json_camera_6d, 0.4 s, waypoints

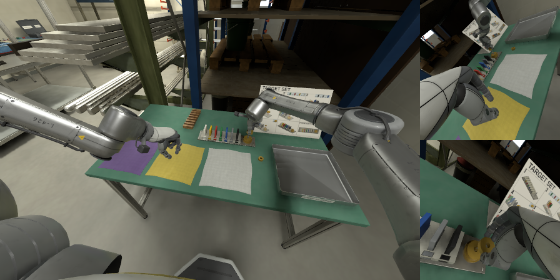R 238 -56 827, 2 71 70, 43 -64 64, 30, tips 14 25 134, 26 71 135, 7 71 135, -11 46 60. L -149 55 564, 1 72 69, -70 50 -51, 7, tips 16 -34 134, 17 -68 135, 7 -47 80, -11 -43 71. Base. Head 10 44. Camera 634, 0 -72 -70
{"right": {"position": [0.238, -0.056, 0.827], "rotation": [-0.902, -0.290, 0.321, 0.432, -0.640, 0.635], "gripper": 0.030, "thumb": [0.014, 0.025, 0.134], "index": [0.026, 0.071, 0.135], "middle": [0.007, 0.071, 0.135], "ring": [-0.011, 0.046, 0.060]}, "left": {"position": [-0.149, 0.055, 0.564], "rotation": [0.715, 0.483, -0.506, -0.699, 0.499, -0.512], "gripper": 0.007, "thumb": [0.016, -0.034, 0.134], "index": [0.017, -0.068, 0.135], "middle": [0.007, -0.047, 0.080], "ring": [-0.011, -0.043, 0.071]}, "base": [0.000, 0.000, 0.000], "head": [0.176, 0.768]}

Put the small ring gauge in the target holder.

{"right": {"position": [0.237, -0.056, 0.838], "rotation": [-0.901, -0.292, 0.319, 0.432, -0.644, 0.631], "gripper": 0.016, "thumb": [0.014, 0.045, 0.129], "index": [0.024, 0.063, 0.133], "middle": [0.006, 0.060, 0.132], "ring": [-0.011, 0.046, 0.060]}, "left": {"position": [-0.149, 0.055, 0.564], "rotation": [0.707, 0.491, -0.509, -0.708, 0.497, -0.502], "gripper": 0.006, "thumb": [0.016, -0.034, 0.134], "index": [0.017, -0.068, 0.135], "middle": [0.007, -0.046, 0.079], "ring": [-0.011, -0.043, 0.071]}, "base": [-0.001, 0.000, 0.000], "head": [0.176, 0.771]}
